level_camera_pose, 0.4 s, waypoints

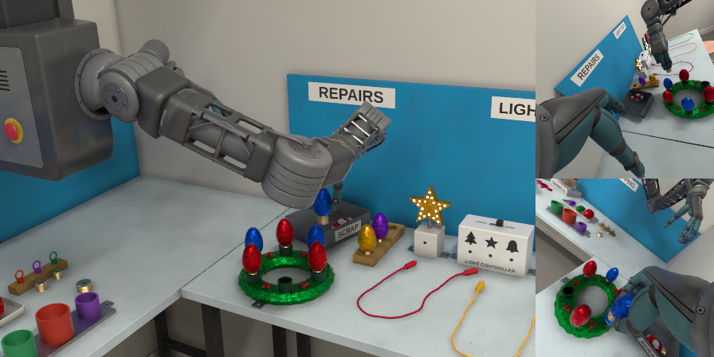R 88 605 1390, -1 100 -1, -88 0 47, 37, tips 15 21 124, 24 72 125, 7 73 125, -10 42 56. L -190 483 1609, 2 100 -2, -99 2 -10, 96, tips 15 12 123, 21 -106 124, 4 -106 125, -13 -107 122. Camera 1610, -2 36 93, 100 6 0
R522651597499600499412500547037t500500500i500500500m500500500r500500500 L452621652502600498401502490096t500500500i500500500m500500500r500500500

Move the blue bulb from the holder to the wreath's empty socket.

R507652582498600498400497495022t501517496i499491498m500491497
